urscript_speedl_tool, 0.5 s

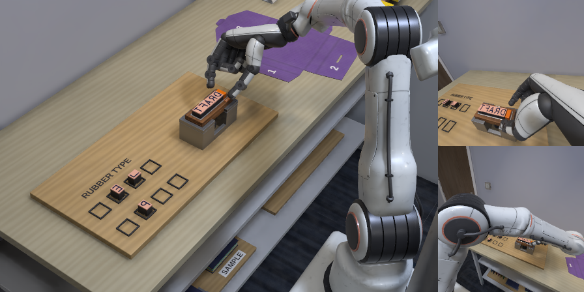R 53 988 1316, -39 76 -51, -81 -2 59, 23, tips 22 35 177, 21 98 178, 9 61 98, -14 57 87, -31 57 78. Base. Camera 1106, 3 67 74, 100 -4 0

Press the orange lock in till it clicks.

speedl(in_tool([0.019, -0.004, -0.020, -0.07, -0.61, 0.00]), a=5)
rq_move(213)
set_thumb([0.000, 0.000, 0.000])
set_index([0.000, 0.000, 0.000])
set_middle([0.000, 0.003, 0.006])
set_ring([0.000, 0.002, 0.009])
set_little([0.001, -0.002, 0.008])
set_base([0.000, 0.000, 0.000])
